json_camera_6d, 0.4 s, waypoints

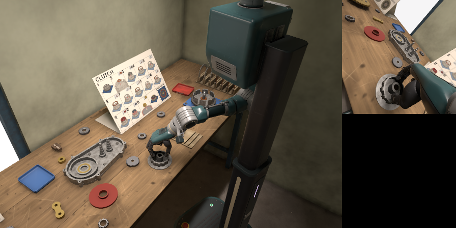R -48 171 1122, -2 80 60, -100 -7 6, 38, tips 15 20 124, 23 73 125, 6 74 125, -10 40 66, -22 39 60. Base. Camera 861, 2 -79 -61
{"arm": {"position": [-0.048, 0.171, 1.122], "rotation": [-0.093, 0.600, -0.794, -0.996, -0.069, 0.064], "gripper": 0.038, "thumb": [0.015, 0.020, 0.124], "index": [0.023, 0.073, 0.125], "middle": [0.006, 0.074, 0.125], "ring": [-0.010, 0.040, 0.066], "little": [-0.022, 0.039, 0.060]}, "base": [0.000, 0.000, 0.000]}

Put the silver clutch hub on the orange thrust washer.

{"arm": {"position": [-0.049, 0.180, 1.128], "rotation": [-0.093, 0.600, -0.795, -0.996, -0.070, 0.063], "gripper": 0.038, "thumb": [0.015, 0.020, 0.125], "index": [0.023, 0.073, 0.126], "middle": [0.006, 0.074, 0.125], "ring": [-0.010, 0.040, 0.066], "little": [-0.021, 0.039, 0.060]}, "base": [0.000, 0.000, 0.000]}
